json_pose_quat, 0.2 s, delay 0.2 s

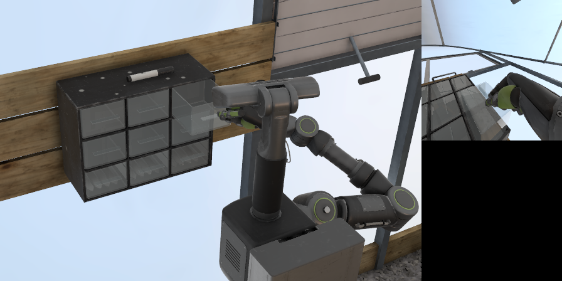R 411 -105 1250, 77 56 -31, -6 55 83, 0, tips 17 45 113, 19 63 112, 6 50 61, -12 47 56, -25 44 52. Camera -936 733 2187, 72 -43 -54, -49 -87 4
{"arm": {"position": [0.411, -0.105, 1.250], "rotation": [0.387, 0.177, 0.791, 0.439], "gripper": 0.000, "thumb": [0.017, 0.045, 0.113], "index": [0.019, 0.063, 0.112], "middle": [0.006, 0.050, 0.061], "ring": [-0.012, 0.047, 0.056], "little": [-0.025, 0.044, 0.052]}}

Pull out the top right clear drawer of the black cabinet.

{"arm": {"position": [0.396, -0.104, 1.249], "rotation": [0.386, 0.174, 0.794, 0.437], "thumb": [0.019, 0.066, 0.104], "index": [0.021, 0.049, 0.109], "middle": [0.006, 0.050, 0.062]}}
